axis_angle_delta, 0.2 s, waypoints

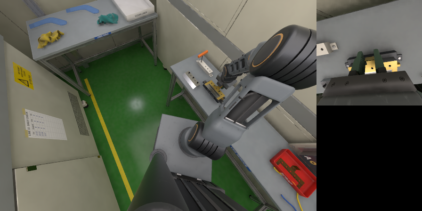R 459 -153 66, 21 -26 -94, -75 -66 1, 25. Base. Camera -5 179 667, 35 8 -93, 22 -98 0

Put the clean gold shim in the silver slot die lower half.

position: 0.0 0.0 0.1; rotation: -0.75 0.65 -0.11 0.3; gripper: 3.4
base: 0.0 0.0 0.0
